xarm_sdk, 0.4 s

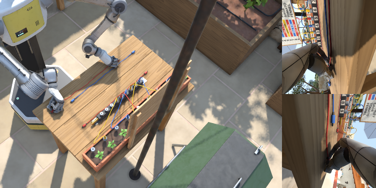R 454 -160 7, 21 -79 -57, 97 25 0, 0, tips 18 39 122, 19 62 123, 7 47 70, -11 45 62. L 452 397 7, 21 79 -57, -97 25 0, 0, tips 18 -38 122, 19 -62 123, 7 -48 68, -11 -46 60. Base. Camera 1230 -450 1708, -25 41 -88, 72 69 11
right.set_servo_cartesian([454.2, -159.6, 7.3, 179.8, 55.0, 104.5])
right.set_gripper_position(0)
right.move_thumb(17.8, 39.3, 122.3)
right.move_index(19.4, 62.4, 122.8)
right.move_middle(7.1, 46.9, 69.9)
right.move_ring(-10.6, 44.6, 62.0)
left.set_servo_cartesian([451.6, 396.9, 7.0, -179.8, 55.1, -104.4])
left.set_gripper_position(3)
left.move_thumb(17.7, -38.4, 122.1)
left.move_index(19.1, -61.7, 122.5)
left.move_middle(6.9, -48.3, 67.8)
left.move_ring(-10.9, -46.3, 60.2)
base.move(0.0, 0.0, 0.0)

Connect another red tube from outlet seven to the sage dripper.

right.set_servo_cartesian([454.2, -156.5, 31.1, 179.7, 54.9, 104.4])
right.move_thumb(19.8, 59.3, 114.3)
right.move_index(21.4, 47.4, 115.8)
right.move_middle(7.1, 48.2, 66.9)
right.move_ring(-10.6, 46.2, 59.0)
left.set_servo_cartesian([450.5, 395.3, 30.1, -179.9, 55.1, -104.4])
left.move_thumb(19.7, -56.4, 115.2)
left.move_index(22.2, -46.6, 114.6)
left.move_middle(6.9, -49.4, 65.8)
left.move_ring(-10.9, -47.3, 59.1)
base.move(0.1, 0.0, 0.0)
